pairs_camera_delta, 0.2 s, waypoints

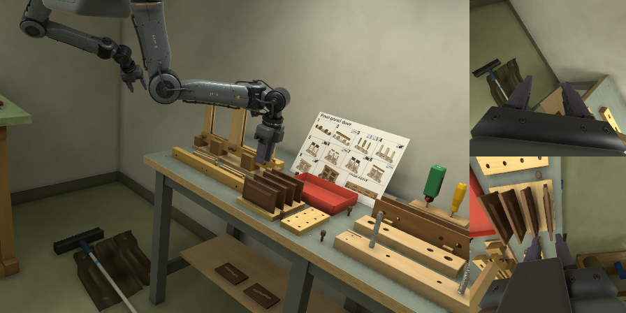R 97 6 1352, -18 89 41, -66 20 -72, 30. L -469 -336 1958, 15 57 81, 98 -17 -6, 58. Base. Camera 1452, 12 -93 -34

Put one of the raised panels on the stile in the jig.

R: position x=+10 y=+11 z=-14 rotation rx=+0.8 ry=+2.5 rz=+3.3 | L: position x=+0 y=+0 z=+0 | base forward=+0 left=+0 turn_left=+0.0
